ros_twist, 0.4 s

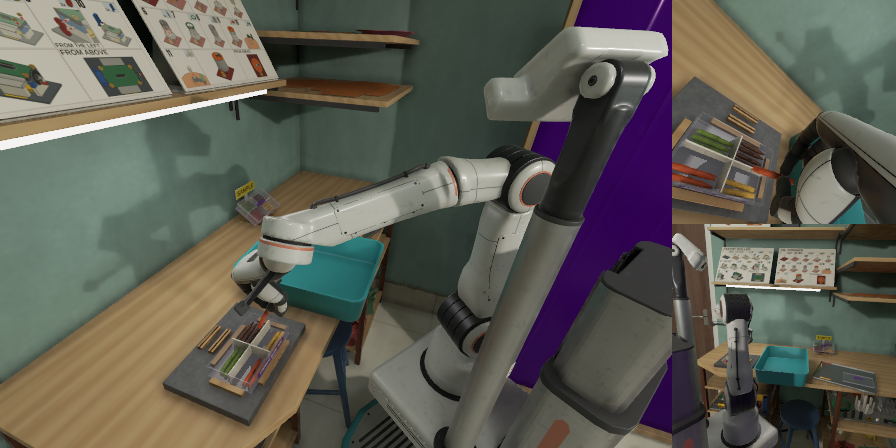R 337 374 120, 3 -29 -96, 96 29 -6, 0, tips 24 54 154, 26 78 157, 9 64 89, -15 61 80, -31 59 73. Base. Camera -177 585 652, 69 -52 -49, -58 -81 4

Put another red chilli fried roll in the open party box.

twist: {linear: {x: -0.104, y: 0.151, z: -0.029}, angular: {x: -0.15, y: -0.07, z: 0.41}}
gripper: {position: 0.000}
thumb: {thumb_x: 0.000, thumb_y: 0.000, thumb_z: 0.000}
index: {index_x: 0.000, index_y: 0.000, index_z: 0.000}
middle: {middle_x: 0.000, middle_y: 0.000, middle_z: 0.000}
ring: {ring_x: 0.000, ring_y: 0.000, ring_z: 0.000}
little: {little_x: 0.000, little_y: 0.000, little_z: 0.000}
cmd_vel: {linear: {x: 0.000, y: 0.000}, angular: {z: 0.000}}
